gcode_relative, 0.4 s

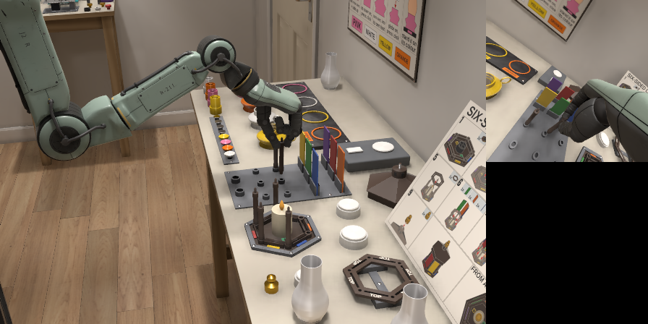R 591 -62 967, 7 -3 -100, 94 -33 7, 0, tips 19 43 148, 22 68 150, 8 52 83, -13 49 74. Base. Camera 20 -1108 1556, 36 80 -47, 90 -43 -3

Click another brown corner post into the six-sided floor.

G91 G1 X-14.4 Y-59.1 Z36.0 A0.0 B0.0 C0.0 S0.2
M100 (thumb) 0.0 1.3 -0.1
M100 (middle) 0.0 0.4 -5.1
M100 (ring) 0.0 1.3 -3.6
